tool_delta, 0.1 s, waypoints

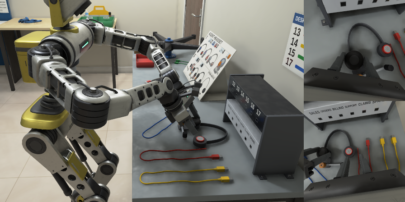R 151 522 805, 56 82 11, 20 0 -98, 30. L 188 581 958, 51 82 -25, -44 0 -90, 55. Base. Camera 616, 1 46 89, 100 -1 0

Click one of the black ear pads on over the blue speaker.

R500500500501500500500 L498500503500500500490 B500500501
